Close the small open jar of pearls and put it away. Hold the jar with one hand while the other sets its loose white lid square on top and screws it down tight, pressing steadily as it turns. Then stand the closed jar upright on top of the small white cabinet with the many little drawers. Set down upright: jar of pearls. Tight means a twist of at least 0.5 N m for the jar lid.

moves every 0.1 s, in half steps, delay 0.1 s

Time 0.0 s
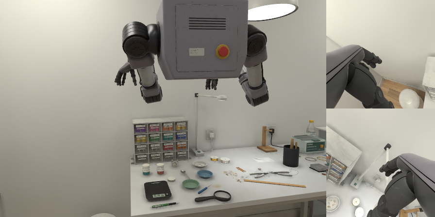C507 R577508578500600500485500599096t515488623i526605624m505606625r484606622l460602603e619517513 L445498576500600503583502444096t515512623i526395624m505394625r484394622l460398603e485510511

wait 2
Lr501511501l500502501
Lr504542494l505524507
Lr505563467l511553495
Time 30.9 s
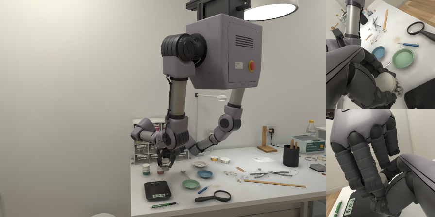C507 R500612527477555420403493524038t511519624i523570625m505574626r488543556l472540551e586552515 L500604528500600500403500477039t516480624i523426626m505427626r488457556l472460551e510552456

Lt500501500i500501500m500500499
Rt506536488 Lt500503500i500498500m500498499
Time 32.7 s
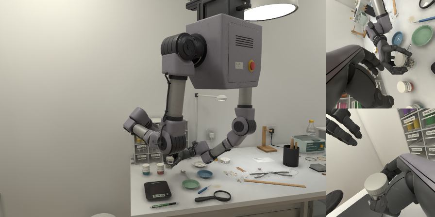C507 R506613536433547443431488571038t513519625i523570625m505573626r488543556l472540551e599553497 L486583534486587548403499474057t515489624i524417626m505418625r489460566l473462560e505553441

R566462585499564506500 L486488507515494505500
R568454586499562506500 L495496503505498503500
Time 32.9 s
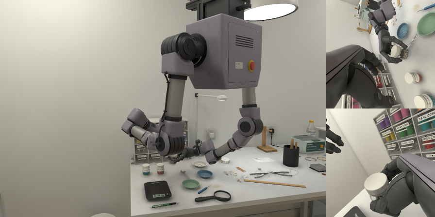C507 R512609545420545461451487586038t513519625i523570625m505573626r488543556l472540551e604552491 L482580536483581557404500471057t515489624i524417626m505418625r489460566l473462560e503553438

R568446584499558506500
R567440582497554505500
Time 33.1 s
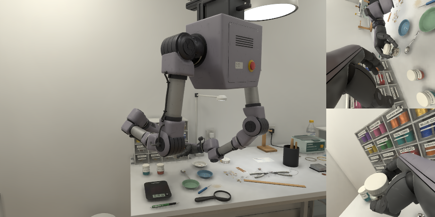C507 R519605555412543479470487595038t513519625i523570625m505573626r488543556l472540551e608550486 L482579536481579558405499470057t515489624i524417626m505418625r489460566l473462560e503553437

R560430576500548502500
R552418572502542498500
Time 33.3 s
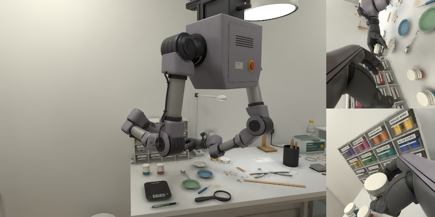C507 R526598564409541496490487599038t513519625i523570625m505573626r488543556l472540551e610549482 L482579536481579558405499470057t515489624i524417626m505418625r489460566l473462560e503553437

R541408566505536497500
R535400565505534495500
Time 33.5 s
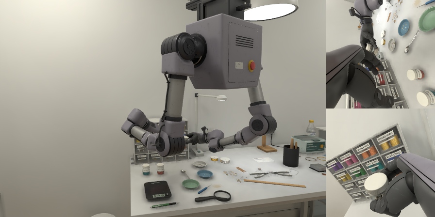C507 R532590572410542510505487599038t513519625i523570625m505573626r488543556l472540551e612548479 L482579536481579558405499470057t515489624i524417626m505418625r489460566l473462560e503553437

R531394564507532497500
R528394561506530499500
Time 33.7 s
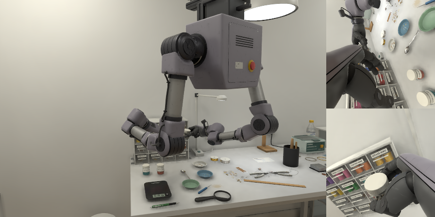C507 R536580579412543521516485598038t513519625i523570625m505573626r488543556l472540551e613547478 L482579536481579558405499470057t515489624i524417626m505418625r489460566l473462560e503553437

R523400558505528503500
R517402557503526507500
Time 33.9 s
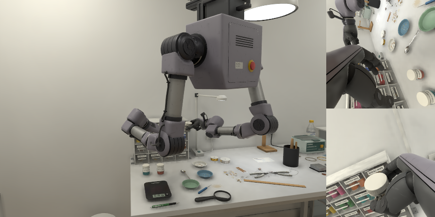C507 R540570586415543531526482595038t513519625i523570625m505573626r488543556l472540551e612547478 L482580536481579558405499470057t515489624i524417626m505418625r489460566l473462560e504553437

R499412565496518509500
R468426573488508510500 L500500500
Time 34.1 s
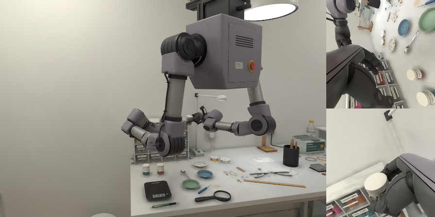C507 R542560593418541539535482592038t513519625i523570625m505573626r488543556l472540551e610548480 L482580536481579558405499470057t515489624i524417626m505418625r489460566l473462560e504553437

R430446571484492507500
R401468561486480499500
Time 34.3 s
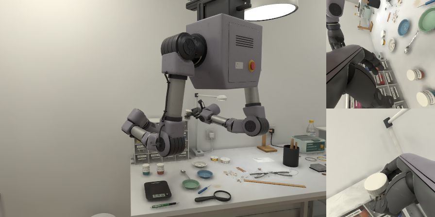C507 R539552600417539540539488591038t513519625i523570625m505573626r488543556l472540551e603551486 L482580536481579558405499470057t515489624i524417626m505418625r489460566l473462560e504553437

R387486550491472494500
R385496543494468491500
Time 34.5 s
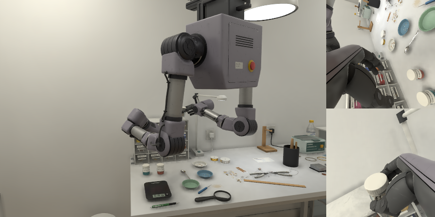C507 R529548607414541532532493595038t513519625i523570625m505573626r488543556l472540551e594553496 L482580536481579558405499470057t515489624i524417626m505418625r489460566l473462560e504553437

R383498539497466487500
R382498536499464485500
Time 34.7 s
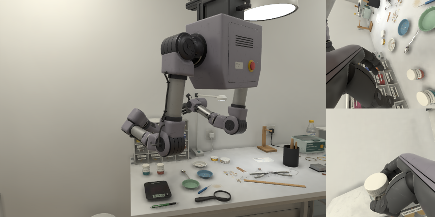C507 R516548611413544521521494598038t513519625i523570625m505573626r488543556l472540551e586553506 L482580536481579558405499470057t515489624i524417626m505418625r489460566l473462560e504553437

R387500531501464486500
R398502528503468486500
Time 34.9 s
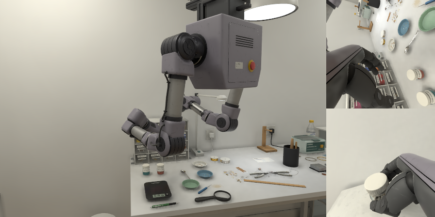C507 R504548614413548509507494600038t513519625i523570625m505573626r488543556l472540551e579551515 L482579536481579558405499470057t515489624i524417626m505418625r489460566l473462560e504553437

R420514522502474488500t507537488
R442530514502480492500
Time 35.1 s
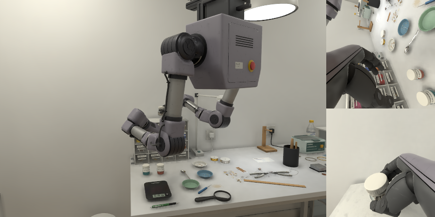C507 R493549617415552499495493600038t513519625i523570625m505573626r488543556l472540551e572548523 L482579536481579558405499470057t515489624i524417626m505418625r489460566l473462560e504553437

R463540509501488494500
R485538503500496498500
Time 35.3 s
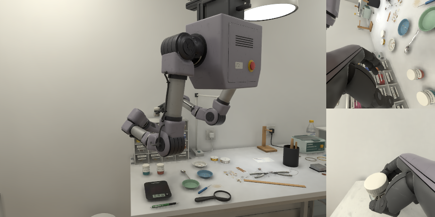C507 R486551618417555492486493599038t516518625i523570625m505573626r488543556l472540551e569545528 L482579536481579558405499470057t515489624i524417626m505418625r489460566l473462560e504553437

R496532499t503538488m500482494
R502524500
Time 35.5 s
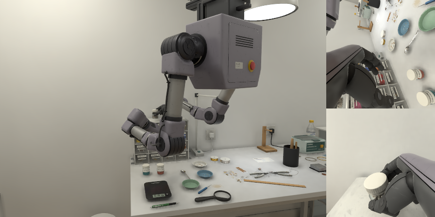C507 R484555619417556491484493598038t516518625i523570625m505572626r488543556l472540551e568545529 L482579536481579558405499470057t515489624i524417626m505418625r489460566l473462560e504553437

R502514500
R500506500
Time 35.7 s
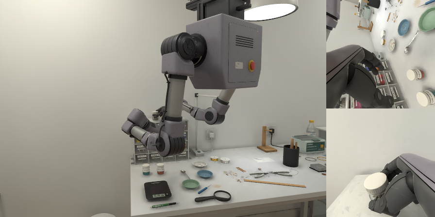C507 R484558619417556491484493599038t516518625i523570625m505573626r488543556l472540551e569545529 L482580536481579558405499470057t515489624i524417626m505418625r489460566l473462560e504553437

R500504500
hold
